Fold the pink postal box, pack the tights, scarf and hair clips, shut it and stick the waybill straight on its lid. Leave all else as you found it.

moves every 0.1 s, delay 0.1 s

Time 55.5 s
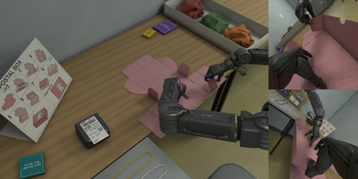C548 R600751491472596494406471480025t513513591i513566591m505537562r492534556l483533550e707718494 L563766478500600500444500417061t514511603i513411604m505464562r492467556l482467550e536695392

R477499472
R482503468t500501499 Li499497499
R487508467
R493511468
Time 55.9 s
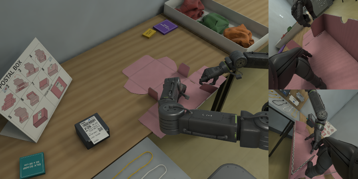C548 R593751482472596494406471480025t513513590i513566591m505537562r492534556l483533550e700723493 L563766478500600500444500417061t513511603i513411604m505464562r492467556l482467550e536695392

R497512472 Lt497497501
R500513476t501500500
R502510483
R502495502
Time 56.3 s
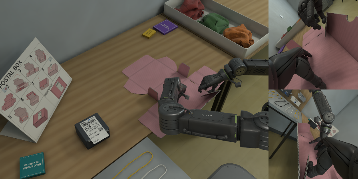C548 R592755473471596494406471480025t513514590i513566591m505537562r492534556l483533550e700727489 L563766478500600500444500417061t513511603i513411604m505464562r492467556l482467550e536695392

R501476522t502499500 Lt497497501
R505461537 Lt496497501
R512457541
R525464537500500499500
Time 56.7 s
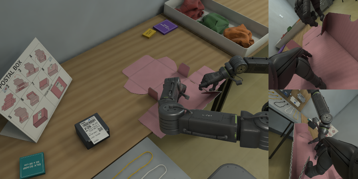C548 R593748480471596494406471480025t514513590i513566591m505537562r492534556l483533550e701721494 L563766478500600500444500417061t513511603i513411604m505464562r492467556l482467550e536695392

R537476531
R549492524500500498500t499500501
R556505518500500497500
R560514514500500496500 Li500498499
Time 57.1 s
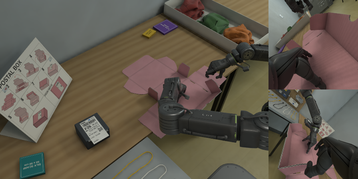C548 R605741490472596494406472480025t514513590i513566591m505537562r492534556l483533550e715711496 L563766478500600500444500417060t513511603i513411604m505464562r492467556l482467550e536695392

R558517511500500496500
R542513508
hold
R509503501
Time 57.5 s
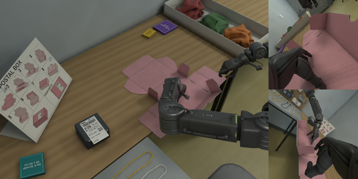C548 R622745493475597495405475480025t513513591i513566591m505537562r492534556l483533550e728701493 L563766478500600500445500417061t513511603i512411603m505464562r492467556l482467550e536695392

R502501500
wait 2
Li500499499
Li501500500
R499500499 Lt496496501i501502501
Li501503501
